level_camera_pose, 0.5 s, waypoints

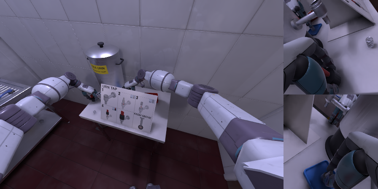R -121 670 629, -10 99 0, -99 -10 4, 0, tips 21 40 153, 25 68 155, 9 54 91. L -462 684 580, -1 100 0, -100 -1 -6, 32, tips 21 -31 153, 34 -84 154, 9 -84 154. Base. Camera 721, 0 74 68, 100 0 0
R470667407490599500401490504000t500500500i500500500m500500500 L385671395499600500400499494032t500500500i500500500m500500500 B500500500

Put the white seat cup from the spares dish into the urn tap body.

R470652405490599500402490515000t501511497i502490497m500500492 L385671395499600500400499494017t502480495i498512497m500510496 B501500500
